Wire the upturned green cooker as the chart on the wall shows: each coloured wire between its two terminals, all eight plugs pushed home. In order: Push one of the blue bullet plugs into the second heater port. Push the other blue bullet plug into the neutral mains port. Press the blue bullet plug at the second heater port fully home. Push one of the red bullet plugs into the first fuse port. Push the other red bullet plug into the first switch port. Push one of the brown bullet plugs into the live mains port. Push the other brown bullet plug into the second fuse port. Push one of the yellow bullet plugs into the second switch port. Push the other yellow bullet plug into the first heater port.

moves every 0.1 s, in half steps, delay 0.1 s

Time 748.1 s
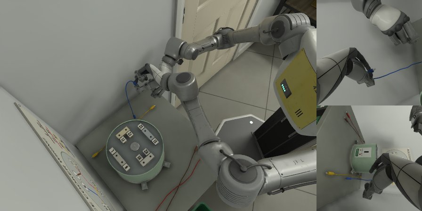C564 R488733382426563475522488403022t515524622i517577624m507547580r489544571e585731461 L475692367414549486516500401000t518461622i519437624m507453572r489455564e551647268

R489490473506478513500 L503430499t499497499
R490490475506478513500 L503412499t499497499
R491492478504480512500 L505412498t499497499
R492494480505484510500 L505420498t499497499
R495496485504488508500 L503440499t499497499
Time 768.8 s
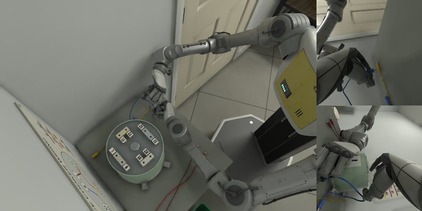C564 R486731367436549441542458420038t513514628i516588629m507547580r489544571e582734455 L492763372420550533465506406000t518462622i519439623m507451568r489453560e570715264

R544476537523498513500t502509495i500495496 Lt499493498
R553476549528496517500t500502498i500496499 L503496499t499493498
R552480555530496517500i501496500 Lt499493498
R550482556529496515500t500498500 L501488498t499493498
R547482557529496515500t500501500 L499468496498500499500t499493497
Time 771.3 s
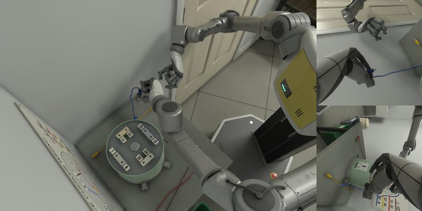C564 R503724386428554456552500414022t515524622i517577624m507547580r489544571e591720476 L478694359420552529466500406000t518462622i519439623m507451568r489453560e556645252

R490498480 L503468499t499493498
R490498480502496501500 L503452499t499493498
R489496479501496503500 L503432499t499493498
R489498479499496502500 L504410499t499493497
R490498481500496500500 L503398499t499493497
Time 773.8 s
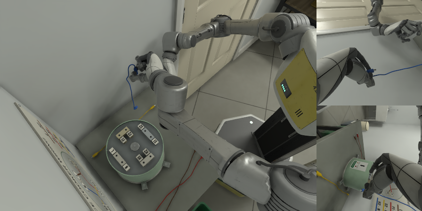C564 R496724376431554452557500418022t515524622i517577624m507547580r489544571e579721469 L478659360420552529466500406000t518461621i519438624m507451568r489453560e563616256

R456510463514500503500 Lt498493498
R443514452518502504500 Lt498493498
R440514449518502504500e433496439 Lt498493498
R445510452516502504500 Lt498493498
R454506462514502503500 Lt498493497
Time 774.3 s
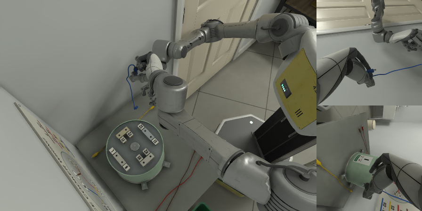C564 R481728366429558460557513419022t515524622i517577624m507547580r489544571e563719456 L478659359420552529466500406000t518462622i519438624m507451568r489453560e563616256

R466502471512500502500 Lt498493497
R479500482508500503500 Lt498493498
R491498490 Lt498493498
R498498495502502501500 Lt498493498
Lt498493498
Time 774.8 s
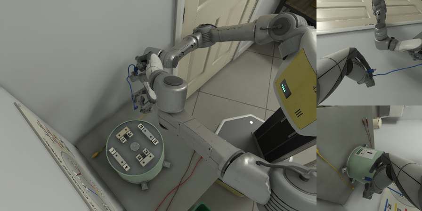C564 R474729360428560465556520419022t515524622i517577624m507547580r489544571e557717451 L478659360420552529466500406000t518462622i519438624m507451568r489453560e564616256

Lt498493498
Lt498493498
R501498498t500502500i500497500 Lt498493497
R495500496t501505500i500495500 Lt498493497
R489502494i500495500 Lt498493497
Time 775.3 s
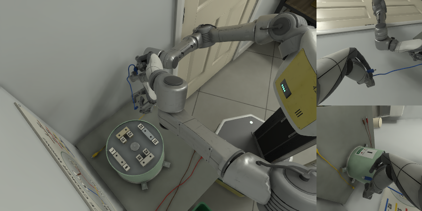C564 R473729360428560465556520419019t516526622i517575624m507547580r489544571e556716450 L478659360420552529466500406000t518461622i519438624m507451568r489453560e564616256

R493500495t501505500i501495500 Lt498493498
Rt501505500i501494500 Lt498493498
Rt501505500i501495500 Lt498493498
Rt501505500i501495500 Lt498493498
Rt501505500i500495500 Lt497493498
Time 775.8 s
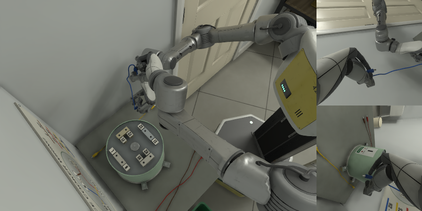C564 R472730360428560465556520419008t517533622i519568624m507547580r489544571e556716449 L478659360420552529466500406000t518461622i519438624m507451568r489453560e564616256

Rt501505500i500495500 Lt497493498
Rt501505500i500494500 Lt497493497
Rt501505500i501494500 Lt497493497
Rt501508498i502492496m500500499 Lt497493497
Rt502522490i504479486m500500497r500500497 Lt497493498
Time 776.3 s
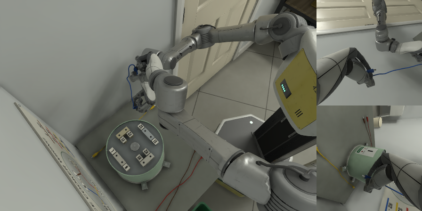C564 R472730360428560465556520419000t518539623i519562625m507547580r489544571e556716449 L478659360420552529466500406000t518461621i519438624m507451568r489453560e564616256

Rt504533480i507469474m500500496 Lt497493498
Rt505536478i507468473r500500497 Lt497493498
Rt505536478i507467473m500500497r500500497 Lt497493498
Rt505536479m500500497r500500497 Lt497493498
Rt505536479m500500497r500500497 Lt497493497
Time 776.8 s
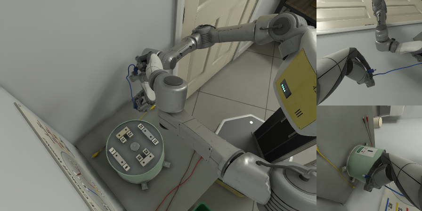C564 R472730360428560465556520419000t518541622i519561623m507547575r489544567e556716449 L478659360420552529466500406000t518462622i519438624m507451568r489453560e564616256

Rt505535478m500500497r500501497 Lt497493497
Rt505535478m500500497r500501497 Lt497493497
Rt505534478m500500497r500501497 Lt497493498
Rt505534478m500500497r500501497 Lt497493498
R502494494500498500500t505534478m500501497 L505500493t497493498
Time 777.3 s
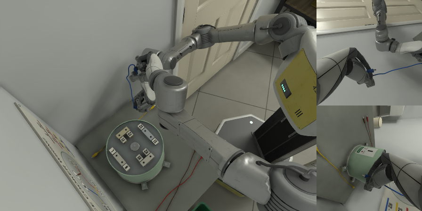C564 R472730360428560465556520419000t518542622i519561623m507547570r489545562e556716449 L478659360420552529466500406000t518461622i519438624m507451568r489453560e564616256

R500482483497494501500t505534478r500501499 L511506476t497493498
R499468468494488500500t505534478m500501499 L520514456500498500500t497493498
R495458443490482498500t505534478m500501499 L529522432500496500500t497493497
R491454424487478500500t505535478 L533530414500496500500t497493497
R490458416487476500500t505535478 L536534407500496500500t497493497
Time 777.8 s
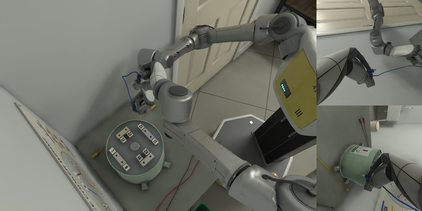C564 R471723350433558454564515425000t518542622i519561623m507548568r489546561e549712442 L483663348419552527468500405000t518462622i519438624m507451568r489453560e569619243

R489464413487476500500t505534478 L537532409500496500500t497493498
R487468412487476500500t505534478 L536532411500496500500t497493498
R486472410485476499500t505535478 L536532411500494500500t497493498
R484478409485476501500t505535478 L536532411t497493498
R482484408487476502500t505535478 L536534411501496498500t497493497
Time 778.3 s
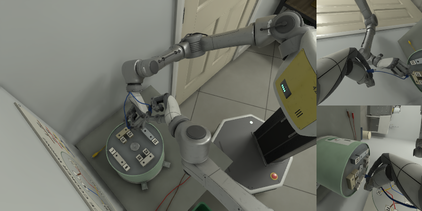C564 R466714322448550431581505442000t518542622i519561623m507549567r489546561e538706420 L493674321418552523473500404000t518462622i519438624m507451568r489453560e583627222

R480492408487476500500t505535478 L536534411501496498500t497493497
R481502412487476500500t505534478 L535532415498496499500t497493497
R483514428489480500500t505534478 L529528425498496499500t497493498
R489522449491486501500t505534478 L523522442500496500500t497493498
R494524475496490501500t505534478 L518514462t497493498
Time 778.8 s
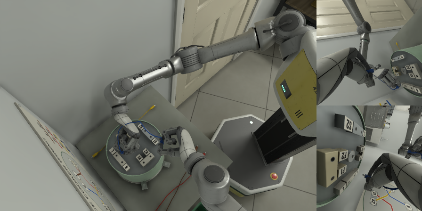C564 R462715301463542417591500459000t518542622i519561623m507549567r489546561e532693393 L501682300417552520476500403000t518461622i519438624m507451568r489453560e598635209

R499520491498494499500t505535478 L512508479t497493498
R501510503t505535478 L506502494t497493498
Rt505534478 L502498501t497493497
Rt505534478 Lt497493497
Rt505535478 Lt497493497
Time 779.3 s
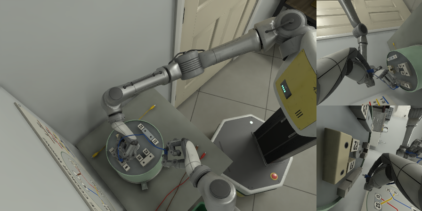C564 R461719298467541415593499463000t518542622i519561623m507549567r489546561e531690388 L503683296417552520477500403000t518462622i519438624m507451568r489453560e601637207

Rt505535478 Lt497493498
Rt505535478 Lt497493498
R506496506t505535478 L502498505t497493498
R505496508t505535478 L502498507t497493498
Rt505535478 Lt497493497
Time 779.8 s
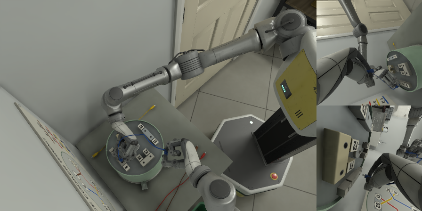C564 R461719298466541415593499463000t518542622i519562623m507549567r489546561e531691389 L503683296417552520477500403000t518462622i519438624m507451568r489453560e601637207

Rt505535478 L501498503t497493497
Rt505535478 Lt497493497
Rt505535477 Lt497493498
Rt505535477 Lt497493498i502507496
R505498504497500501500t505535477 Lt497493498
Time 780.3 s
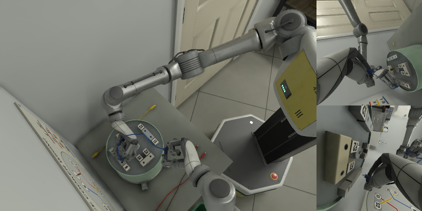C564 R461719298466541415593499463000t518542622i519562623m507549567r489546561e531691389 L502683296417552520477500403000t518461622i519438624m507451568r489453560e601637207

R506498502490500503500t505535477 Lt497493498
R504500499486500503500t505535477 Lt497493498i501507497
R504504499484500503500t505535477 Lt497493497
R504504499484500503500t505535477 Lt497493497
R504506501490500503500t505535477 Lt497493497
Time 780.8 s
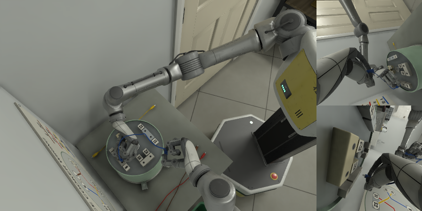C564 R461719298466532411593497463000t518542622i519562623m507549567r489546561e532693388 L502683296417552520477500403000t518462622i520439623m507451568r489453560e601637207

R506506502t505535477 Lt497493498
R506506502t505535477 Lt497493498
R506506502t505535477 Lt497493498
R505504504t505535477 Lt497493497
R505504504t505535477 Lt497493497
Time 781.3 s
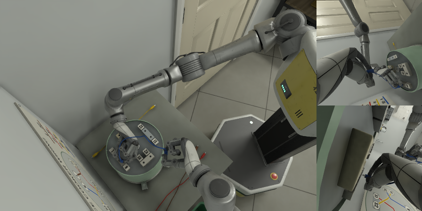C564 R461721297466529411593497463000t518542622i519562623m507549567r489546561e533693387 L502683296417552520477500403000t518462622i520439623m507451568r489453560e601637207

R507506505t505535477 Lt497493497
R507510505t505535477 Lt497493498
R504512506t505535477 Lt497493498i500506497
R504516506t505535477 Lt497493498
R504520506t505535477 Lt497493497
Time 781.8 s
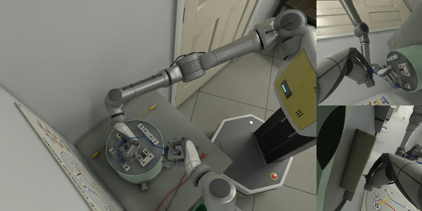C564 R461722297465528410593497463000t518542622i519562623m507549567r489546561e532692385 L503683296417552520477500403001t518462622i519439623m507451568r489453560e601637207

R506522506t505535478 Lt497493497
R506524506t505535478 Lt497493497
R503498503t505535477 Lt497493498
Rt505535477 Lt497493498
R505500504t505535477 Lt497493498
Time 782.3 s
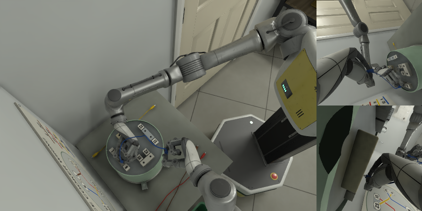C564 R461722297466529411593497463000t518542622i519562623m507549567r489546561e532692385 L502684296417552520477500403001t518462621i519439623m507451568r489453560e601637207

Rt505535477 Lt497493498
Rt505535477 Lt497493498
Rt505535477 Lt497493497
R507496505t505535477 Lt497493497
Rt505535477 Lt497493497
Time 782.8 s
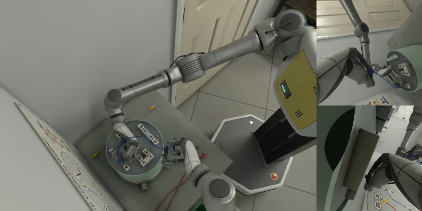C564 R461722297465529411593497463000t518542622i519562623m507549567r489546561e532692386 L502683296417552520477500403001t518462621i519439623m507451568r489453560e601636207

Rt505535477 Lt497493498
Rt505535477 Lt497493498
Rt505535477 Lt497493498
Rt505535477 Lt497493498
Rt505535477 Lt497493498
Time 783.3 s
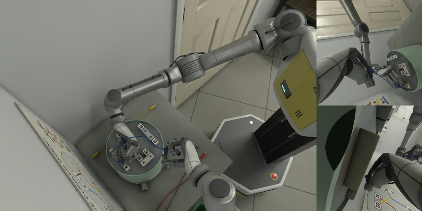C564 R461722297465529411593497463000t518542622i519562623m507549567r489546561e532692386 L502683296417552520477500403001t518462621i519439623m507451568r489453560e601636207

Rt505535477 Lt497493497
Rt505535477 Lt497493497
Rt504531481i507469477m500500502r500500501 Lt497493497
Rt501514492i503484490m500499506r500499505 Lt497493498
Rt499496499i500502499m500499509r500500507 Lt497493498
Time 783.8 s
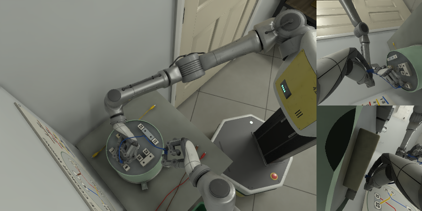C564 R461722297465529411593497463000t518542622i519561623m507549568r489546561e532692386 L502683296417552520477500403001t518462621i519439623m507451568r489453560e601636207

Rt498490500i498508500m500501508r500498509 Lt497493498
Rt498489500i497510501m500500506 Lt497493498
Ri498508501m500499504 Lt497493498
Rt499498500i499502500 Lt497493497
R506496502 Lt497493497
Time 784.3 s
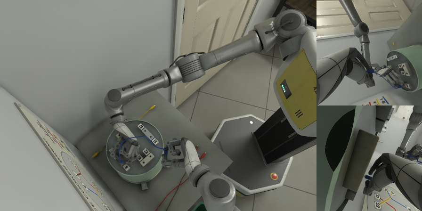C564 R461722297466529411593497463012t516530622i518571623m507547579r489544571e532692386 L502683296417552520477500403001t518462622i519439623m507451568r489453560e601637207

R508494503i500499500 Lt497493497
R509488505 Lt497493498
R508484507 Lt497493498
R507478505 Lt497493498
R506482502 Lt497493498
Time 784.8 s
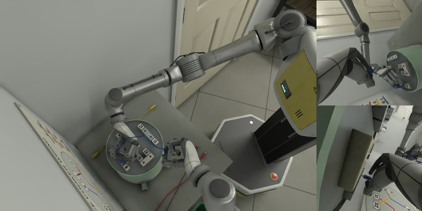C564 R462720297465529411593497463011t517531622i518570623m507547580r489544571e533694388 L502683296417552520477500403001t518462621i519439623m507451568r489453560e601637207

R506490502 Lt497493498
Lt497493498
R505498504 Lt497492497
Lt497492497
R504496499t500503500i500497500 Lt497493497
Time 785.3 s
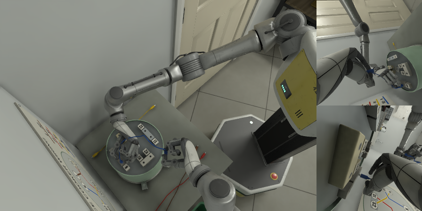C564 R462719297466529411593497463011t517531622i518570623m507547580r489544571e533694388 L502683296417552520477500403001t518462621i519439623m507451568r489453560e601637207

R503496492t501504500i501495500 Lt497493498
R503496491t501504500 Lt497493498
Rt501504500i501495500 Lt497493498
Rt501504500i500495500 Lt497493497
Rt501504500 Lt497493497
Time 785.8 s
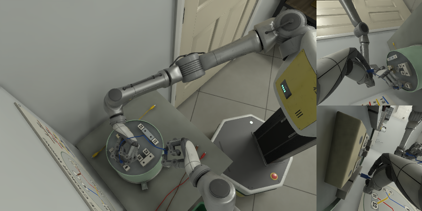C564 R461719295466529411593497463003t517536622i519564624m507547580r489544571e532692386 L502683296417552520477500403001t518462622i519439623m507451568r489453560e601637207

Rt500504500i500495500 Lt497493498
Rt500499500i501495500 Lt497493498
Rt500499500i500498500 Lt497493498
Rt500503499i500498498 Lt497493498
Rt501508498i501496497m500500497r500500497 Lt497493498
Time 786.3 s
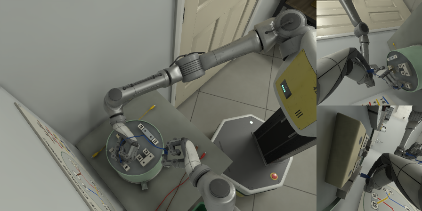C564 R461719295466529411593497463000t518538622i519560624m507547580r489544571e532692386 L502683296417552520477500403001t518462622i519439623m507451568r489453560e601637207

Lt497493497
Rm500500496r500500497 Lt497492497
Ri501495497m500500497r500500497 Lt497492497
Rt501506498i501494497m500500497r500500497 Lt497493498
Rt501515494i502486492m500500497r500500497 Lt497493498
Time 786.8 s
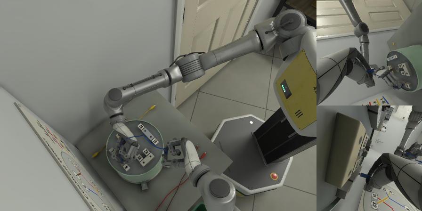C564 R461718296466529411593497463000t518540622i520559623m507547575r489544567e532692386 L502683296417552520477500403000t518462621i519439623m507451568r489453560e601637207

R504500506t503527486i505475483m500500497r500501497 Lt497493498
Rt505536478i508469474m500500497 Lt497493498
R505502508t505535479m500500497r500501498 Lt497492497
R507504509t504532482i507472477m500501497r500501498 Lt497492497
R507508509t504531481r500501498 Lt497492497
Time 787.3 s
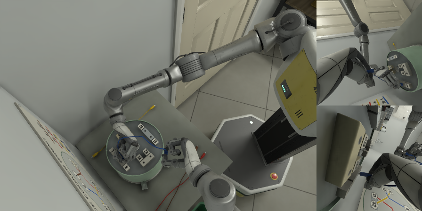C564 R461718296466529411593497463000t519546620i520554621m507547570r489545563e532693386 L502683296417552520477500403001t518462621i519439623m507451568r489453560e601637207

R505510508t499494503i499503503m499500510r500498509 Lt497493498
R506514506i500499503 Lt497493498
R504518506 Lt497493498
R504518506t500502499i500498499 Lt497492497
R505506504t503521491i504482488m500500499r500501498 Lt497492497
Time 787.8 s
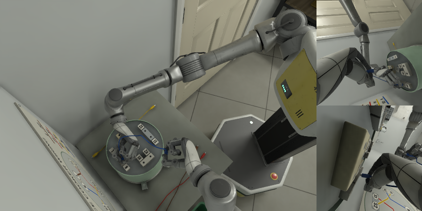C564 R461721296466529411593497463000t518538623i520557625m507547579r489543571e533693385 L502684296417552520477500403001t518462622i519439623m507451568r489453560e601637207

R506506506t505534481i507471475m500500496r500500497 Lt497492497
R508508507t506539476i509467469r500500497 Lt497493498
R509510510t505537476i508469471m500500497r500500497 Lt497493498
R509514512t505537477m500500497r500500497 Lt497493498
R507516511t505537477m500500497r500500497 Lt497492497
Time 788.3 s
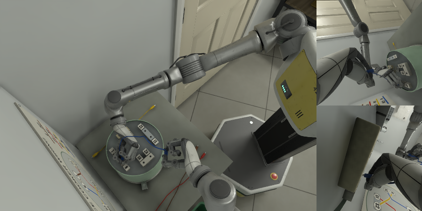C564 R461722295465528410593497463000t519544622i520552622m507548574r489544566e532691384 L503683296417552520477500403001t518462622i519439623m507451568r489453560e601636207

R507518511t505537477m500500497r500501497 Lt497492497
R509520512t506537476m500500497r500501497 Lt497492497
R509522512t506537476m500500497r500501497 Lt497493498
R506524513t506538475 Lt497493498
R507522511t506538475r500501498 Lt497493498
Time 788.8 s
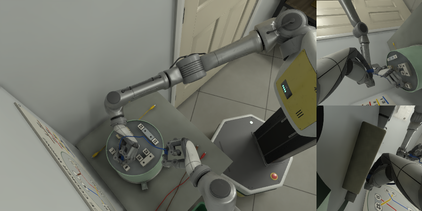C564 R461723296465528411593498463000t519544622i520552622m507549567r489545562e532689382 L503683296417552520477500403001t518462621i519439623m507451568r489453560e601637207

R509524512t506537475m500500501 Lt497492497
R505512508t505536476r500502499 Lt497492497
R505516508t505536476 Lt497492497
R508516507t505536476 Lt497493498
Rt505536476 Lt497493498
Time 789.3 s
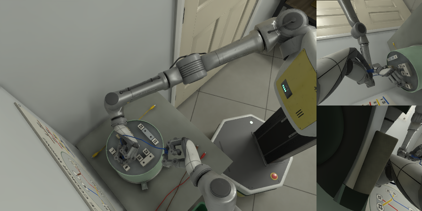C564 R461725296465528411593497463000t519545622i520554622m507549567r489547560e532685379 L503683296417552520477500403001t518462621i519439623m507451568r489453560e601637207

Rt505536476 Lt497493498
Rt505536476 Lt497492497
Rt505536476 Lt497492497
R508518507t505536476 Lt497492497
Rt505536476 Lt497493498
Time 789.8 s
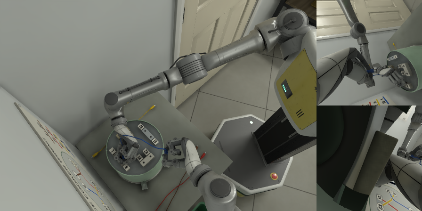C564 R461725296465528410593497463000t519545622i520554622m507549567r489547560e532685379 L503683296417552520477500403001t518462621i519439623m507451568r489453560e601637207

Rt505536476e508520496 Lt497493498
R508520507t505536476 Lt497493498
R508524507t505536476e510518495 Lt497492497
R508526507t505536477e507508492 Lt497492497
Rt505536476e504502495 Lt497492497
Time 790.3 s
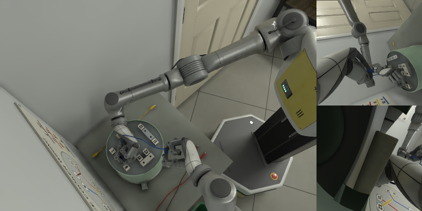C564 R461725296465528410593498463000t519545622i520554622m507549567r489547560e533686377 L503683296417552520477500403001t518462621i519439623m507451568r489453560e601637207

Rt505536477 Lt497493498
Rt505536476 Lt497493498
Rt505536477 Lt497493498
Rt505536477 Lt497492497
Rt505536477 Lt497492497
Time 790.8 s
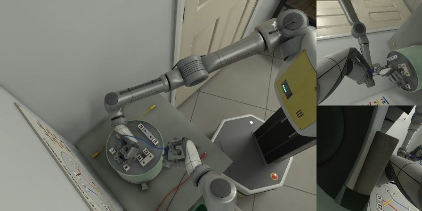C564 R461725296465528410593498463000t519545622i520554622m507549567r489547560e532686377 L503683296417552520477500403001t518462622i519439623m507451568r489453560e601637207

Rt505535478 Lt497492498
R506520506t504530481i507473477m500499502r500499501e509518505 Lt497493498
R506510506t500510493i502493492m500500502r500498505e511534510 Lt497493498
R506494506503502497500t497486500i498516501m500497508r500497508e512548515 Lt497493497
R507476509505500498500t497479501i497524502m500499507r500500507e513540517 Lt497493497
